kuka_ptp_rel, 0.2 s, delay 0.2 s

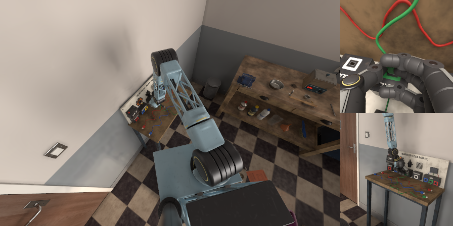R joints -11 74 1 94 -10 -22 -112, 814 183 62, 52 19 -83, -63 74 -22, 11, tips 0 -30 180, 30 -16 151, 0 5 171, -30 -20 147. Torso joints 854. Base. Head -13 58. Camera 6 188 1140, 51 -11 -85, -22 -98 0

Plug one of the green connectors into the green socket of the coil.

PTP_REL {A1 0.09, A2 -0.02, A3 0.06, A4 0.03, A5 -0.22, A6 -0.04, A7 -0.03}
GRIP(45.9)
SET_thumb({thumb_x 0.0, thumb_y -18.8, thumb_z 0.6})
SET_middle({middle_x 0.0, middle_y 19.9, middle_z 8.9})
